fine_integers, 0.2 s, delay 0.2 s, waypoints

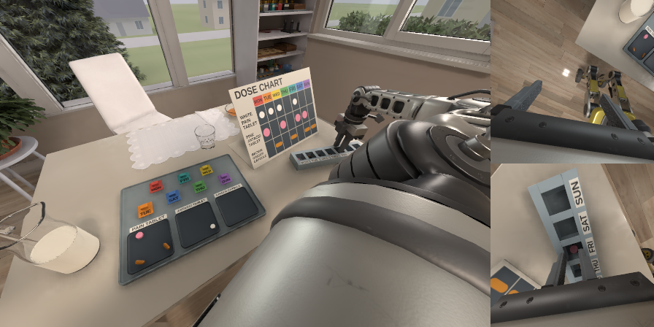R 153 -706 801, 0 0 -100, -77 63 0, 25. L 221 337 1107, 0 0 -100, 0 -100 0, 110. Base. Head -48 46. Camera 94 -60 1235, 47 -52 -72, -74 -67 0
15324,-70616,80058,13443,-28350,-19,2461,22139,33716,110739,31413,-5,17,11000,0,0,0,-8395,7997

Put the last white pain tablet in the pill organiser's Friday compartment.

15511,-69776,80858,13478,-28405,-8,2461,22139,33717,110740,31412,-4,19,11000,8,-6,3,-8386,7997
